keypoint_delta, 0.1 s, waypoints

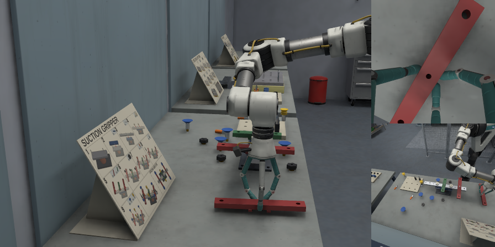R 214 575 1178, 0 100 0, 12 0 99, 29, tips 0 -30 199, 10 13 196, -11 13 196. Base. Camera 603, 0 27 96, 100 0 0

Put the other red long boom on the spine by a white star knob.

R500472500502499515499499485t500526493i497479496m503479496 B500500500
